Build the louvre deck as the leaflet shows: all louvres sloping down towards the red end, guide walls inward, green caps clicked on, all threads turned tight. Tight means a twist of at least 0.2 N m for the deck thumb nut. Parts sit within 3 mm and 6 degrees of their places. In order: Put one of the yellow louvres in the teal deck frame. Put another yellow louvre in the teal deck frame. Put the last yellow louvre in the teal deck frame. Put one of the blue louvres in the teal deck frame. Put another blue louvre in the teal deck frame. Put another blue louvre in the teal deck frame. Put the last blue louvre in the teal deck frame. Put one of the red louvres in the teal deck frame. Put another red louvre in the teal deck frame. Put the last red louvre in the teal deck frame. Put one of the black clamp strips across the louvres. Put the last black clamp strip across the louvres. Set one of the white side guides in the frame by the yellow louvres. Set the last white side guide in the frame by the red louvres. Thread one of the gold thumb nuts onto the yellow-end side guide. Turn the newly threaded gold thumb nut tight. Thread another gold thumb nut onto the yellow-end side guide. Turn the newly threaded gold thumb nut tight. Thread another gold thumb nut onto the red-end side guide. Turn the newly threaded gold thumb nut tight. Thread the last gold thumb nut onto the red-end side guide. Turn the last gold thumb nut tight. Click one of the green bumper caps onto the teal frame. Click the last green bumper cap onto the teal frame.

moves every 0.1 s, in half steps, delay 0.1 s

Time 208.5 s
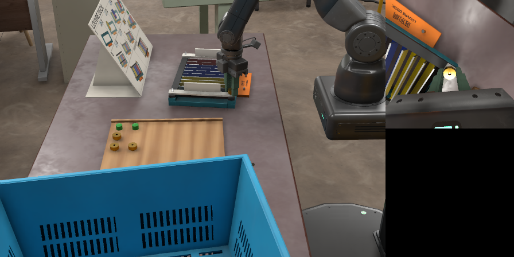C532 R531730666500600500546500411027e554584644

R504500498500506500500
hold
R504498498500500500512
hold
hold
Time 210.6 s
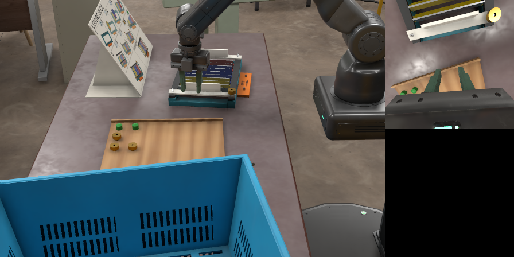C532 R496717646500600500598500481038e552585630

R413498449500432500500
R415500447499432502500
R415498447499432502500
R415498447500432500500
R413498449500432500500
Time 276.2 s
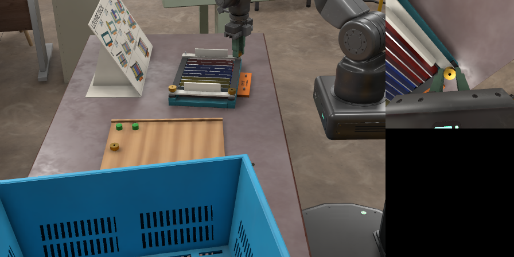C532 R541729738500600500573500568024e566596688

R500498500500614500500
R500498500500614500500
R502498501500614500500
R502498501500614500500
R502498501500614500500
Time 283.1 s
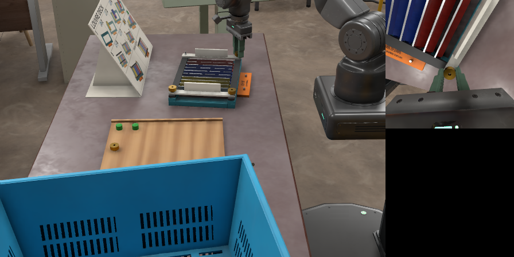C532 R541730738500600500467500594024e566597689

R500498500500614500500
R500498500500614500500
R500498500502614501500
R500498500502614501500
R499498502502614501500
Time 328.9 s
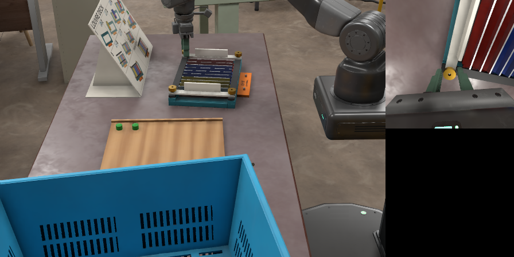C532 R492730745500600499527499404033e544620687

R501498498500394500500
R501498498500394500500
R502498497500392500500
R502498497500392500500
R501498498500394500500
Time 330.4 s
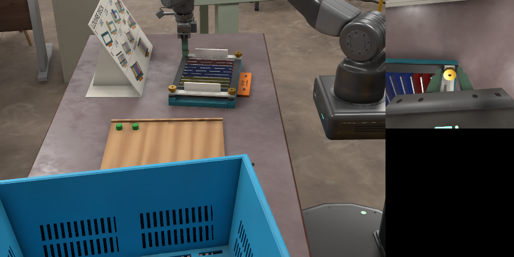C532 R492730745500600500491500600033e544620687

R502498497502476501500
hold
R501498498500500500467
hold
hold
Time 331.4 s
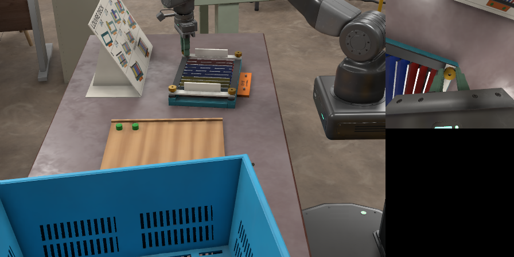C532 R492730745500600500476500597024e544620687

R501498498500608500500
R501498498500608500500
R501498498502608501500
R501498498502608501500
R501498498500608500500
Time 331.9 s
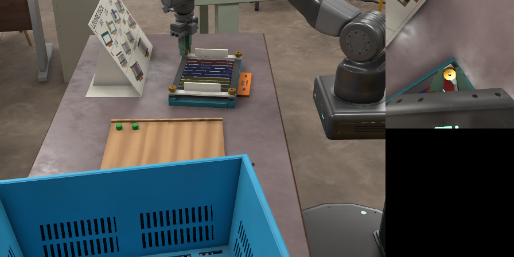C532 R492730745500600500567500574024e544620687

R501498498500608500500
R501498498500608500500
R501498498500608500500
R501498498500608500500
R501498498500608500500
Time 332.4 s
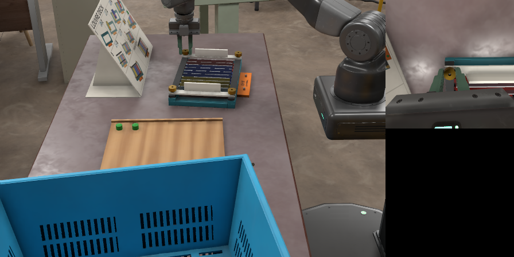C532 R493730745500600500599500485024e544620687

R500498497500608500500
R500498497500608500500
R500498497500608500500
R500498497500610500500
R500498497500604500500
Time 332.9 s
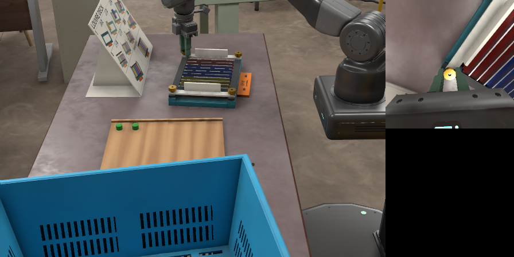C532 R493730745500600500542500409024e544620687

R503498500500566500500
R504498498500526500500
hold
hold
R502498497500500500512
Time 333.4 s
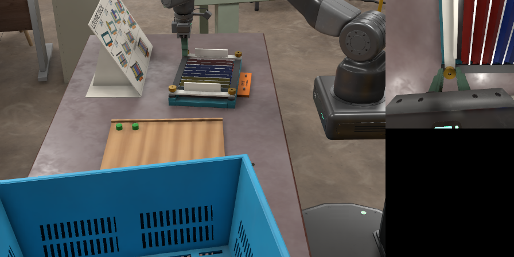C532 R492730745500600500494500400026e544620687

hold
hold
hold
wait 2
R503494500
R503472500
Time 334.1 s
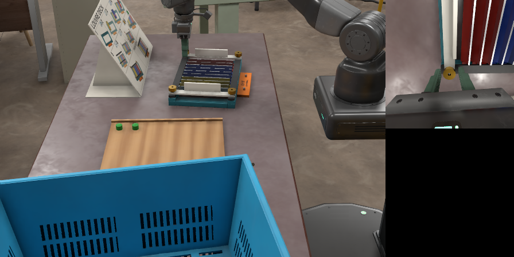C532 R492730745500600500494500400038e544620687

R500450493500496500494
R491440469500486500500
R482446440500476500500
R475462415500472500500
R470480402500470500500
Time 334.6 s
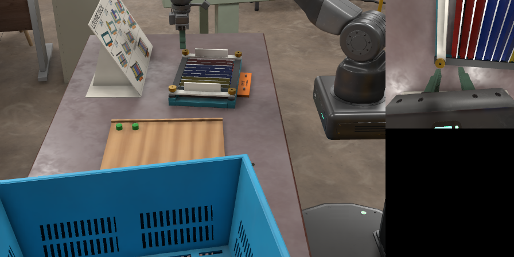C532 R490718736500600500507500400032e546612681

R468494395500468500500
R469498393500468500500
R469498393500468500500
R469496393499468502500
R469498393499468502500
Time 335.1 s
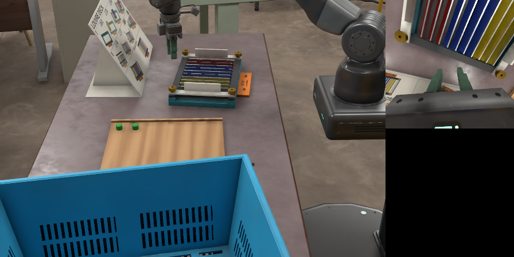C532 R481717709500600500535500406032e542605666

R468498395500468500500
R468498395500468500500
R469498393500468500500
R469498393500468500500
R469498393500468500500
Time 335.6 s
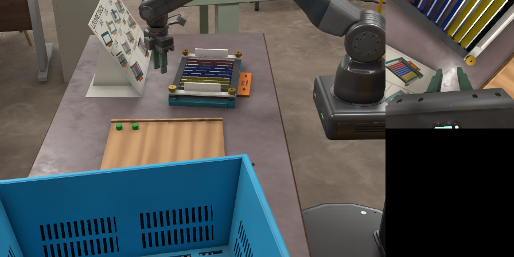C532 R472717681500600500561500421032e539602650

R468500395499468502500
R468500395497468500500
R470498396498468499500
R470498396500470500500
R472502400500470500500
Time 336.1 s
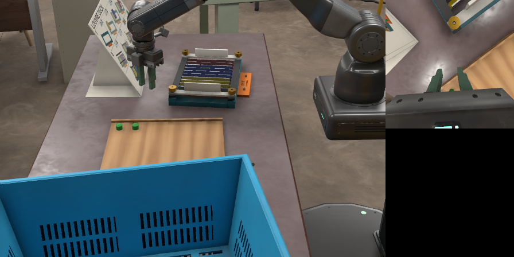C532 R463717653501600500582500442032e536603635

R473508408499472502500
R477520423499476502500
R482532437500482500500
R487546453
R491556469
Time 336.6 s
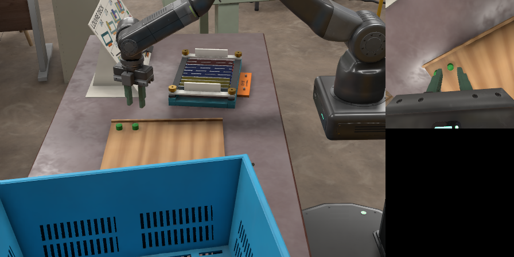C532 R457723632501600500592500461032e532609622

R496552485499500502500
R499540494
R503520500
hold
R502498501
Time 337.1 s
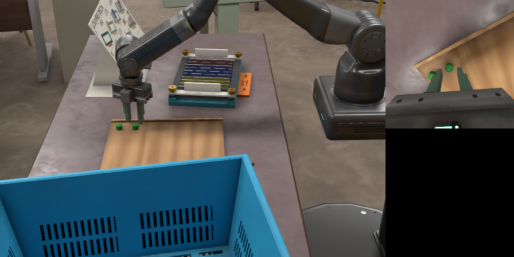C532 R456733629500600500592500461032e528616619

hold
R502502501
R502512501
R500522503
R500526503
R502522501
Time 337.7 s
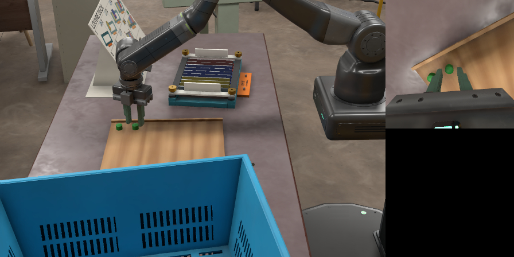C532 R456736629500600500592500461032e527618619

R503512500
hold
hold
R502498501500500500468
hold
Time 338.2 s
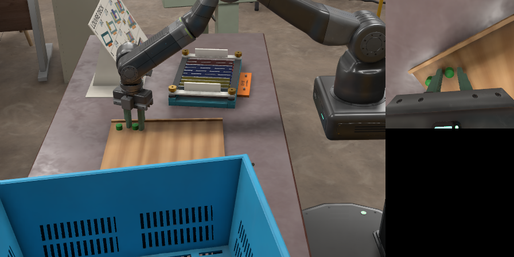C532 R456739629500600500592500461032e526620619

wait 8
R502500501
hold
hold
R502474501
R503446502500496500500
R513422509500482500500
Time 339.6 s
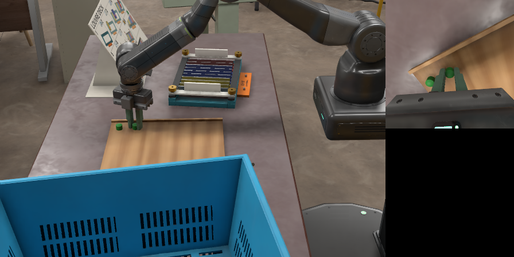C532 R455737629500600500592500461019e526619620

R525420521500468500500
R545432540500460500500
R563454559500458500500
R577476571500456500500
R580490573500454500500
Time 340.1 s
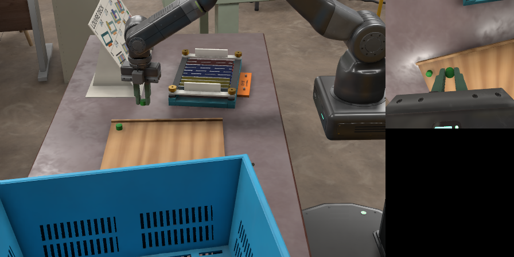C532 R464720637500600500599500488019e536603625

R582496575501454498500
R583498576501456498500
R583500576501456498500
R582500575500454500500
R582498575500454500500
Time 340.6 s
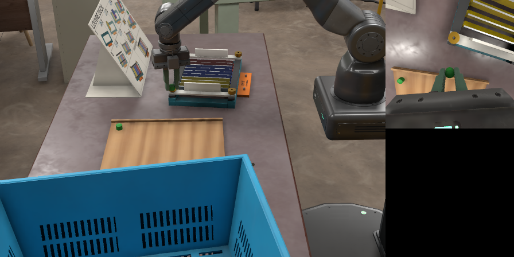C532 R486719657500600500596500529019e545592636

R583498576501454498500
R583498576501454498500
R582498575500454500500
R582498575500454500500
R582498575501454498500
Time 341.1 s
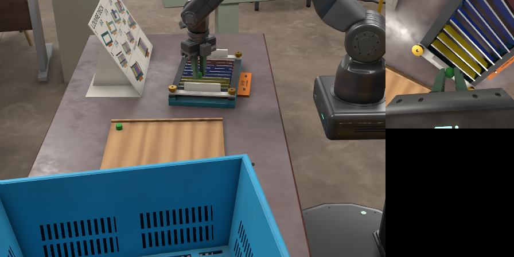C532 R507719677500600499575500566019e554586648

R582500575503454500500
R583500573502454501500
R583498573500456500500
R581498572501456498500
R573504566501458498500
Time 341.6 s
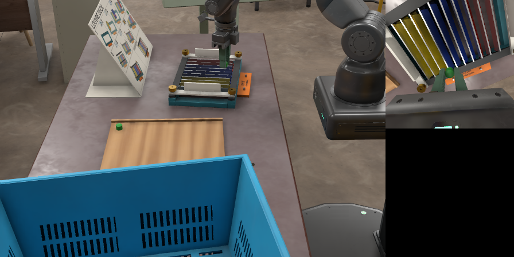C532 R529719697499600499542501591019e563582661

R566510558501464498500
R553520549501474498500
R543530536502484501500
R528544523502492501500
R516552512
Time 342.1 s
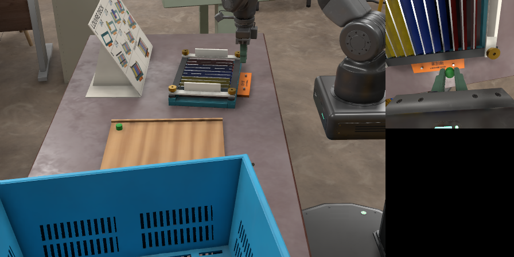C532 R545723712500600500515500599019e568584673

R506550505
R503540500
R501522498
R501506498
hold
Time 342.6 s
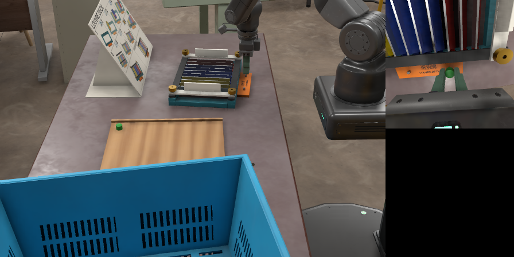C532 R547735714500600500514500599019e563592679

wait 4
R501498496
hold
hold
hold
R503506500
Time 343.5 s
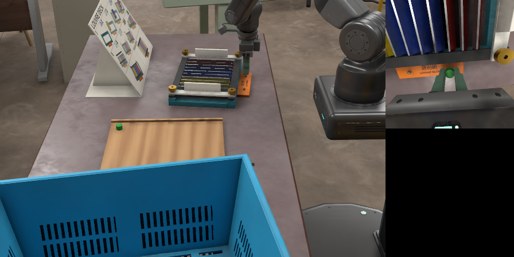C532 R547735714500600500514500599019e563592679

R503514500
R501518498
R501516498
R500512500
hold
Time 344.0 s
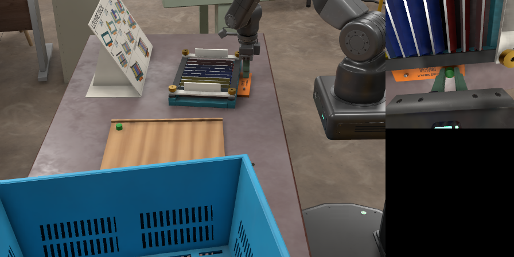C532 R547738714500600500514500599019e561594680

hold
R501508498
R501514498
R501516498
R503518500
R502518501
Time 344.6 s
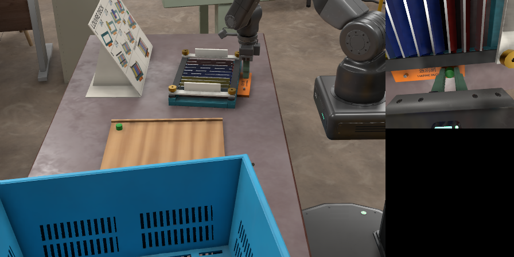C532 R547739714500600500514500599019e561595681

R502516501
R502506501
R502498501
R503496500
hold
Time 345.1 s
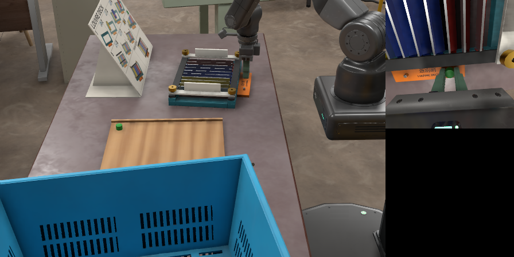C532 R547739714500600500514500599019e561595680

hold
R502496501500500500513
hold
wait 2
R501496498
hold
